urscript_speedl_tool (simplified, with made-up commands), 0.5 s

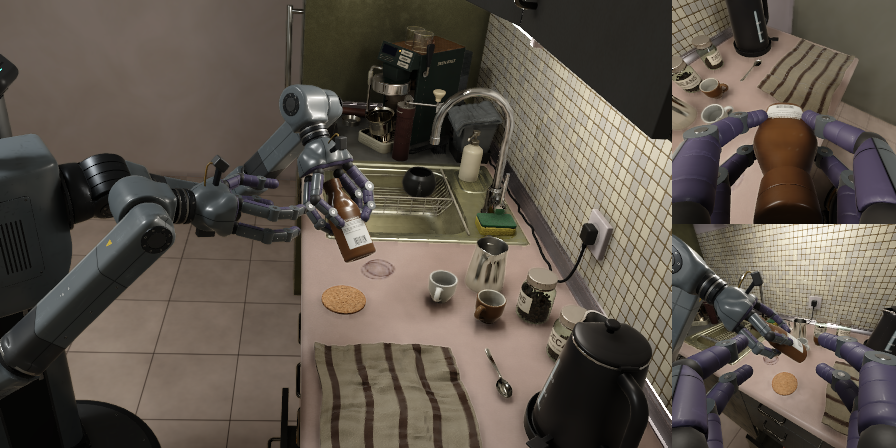R -63 577 1005, 83 24 50, 52 0 -86, 88, tips 22 -54 176, 22 53 176, -22 53 176, -22 -53 176. L 66 651 1092, 39 69 -61, -84 0 -55, 41, tips 23 30 174, 22 -30 174, -22 -26 174, -22 29 174. Camera 853, 3 52 86, 100 -7 0

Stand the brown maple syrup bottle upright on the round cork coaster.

right: speedl(in_tool([0.000, 0.000, 0.000, 0.00, 0.00, 0.00]), a=5)
right: rq_move(106)
right: set_thumb([0.000, 0.000, 0.000])
right: set_index([0.000, 0.000, 0.000])
right: set_middle([0.000, 0.000, 0.000])
right: set_ring([0.000, 0.000, 0.000])
left: speedl(in_tool([-0.053, -0.001, 0.055, 0.00, -0.65, -0.01]), a=5)
left: rq_move(211)
left: set_thumb([0.000, 0.000, 0.000])
left: set_index([0.000, 0.000, 0.000])
left: set_middle([0.002, 0.000, 0.000])
left: set_ring([0.000, 0.000, 0.000])
